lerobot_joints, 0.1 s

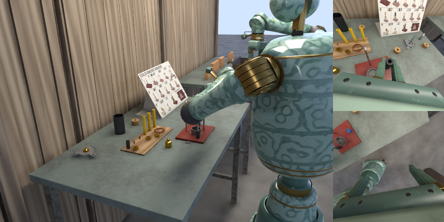R joints 111 65 -87 111 -124 129 -10, 422 -327 337, 0 1 -100, 18 -98 -1, 110. L joints 59 7 -72 106 43 -116 -73, 520 -39 204, 79 -8 -61, -11 -99 0, 17. Torso joints 352. Base. Camera -411 986 654, 72 -60 -36, -65 -76 -4
{"right_j1.pos": 110.9, "right_j2.pos": 65.4, "right_j3.pos": -86.7, "right_j4.pos": 110.7, "right_j5.pos": -123.9, "right_j6.pos": 128.7, "right_j7.pos": -9.6, "right_grip.pos": 100, "left_j1.pos": 59.1, "left_j2.pos": 7.2, "left_j3.pos": -71.5, "left_j4.pos": 105.7, "left_j5.pos": 43.3, "left_j6.pos": -116.2, "left_j7.pos": -72.8, "left_grip.pos": 15, "t1.pos": 352.4, "forward.pos": 0.0, "left.pos": 0.0, "turn_left.pos": 0.0}

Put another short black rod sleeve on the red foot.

{"right_j1.pos": 110.9, "right_j2.pos": 65.4, "right_j3.pos": -86.7, "right_j4.pos": 110.7, "right_j5.pos": -123.9, "right_j6.pos": 128.8, "right_j7.pos": -9.6, "right_grip.pos": 100, "left_j1.pos": 58.6, "left_j2.pos": 7.6, "left_j3.pos": -73.1, "left_j4.pos": 104.7, "left_j5.pos": 41.2, "left_j6.pos": -113.7, "left_j7.pos": -72.7, "left_grip.pos": 11, "t1.pos": 352.4, "forward.pos": 0.0, "left.pos": -0.1, "turn_left.pos": 0.0}
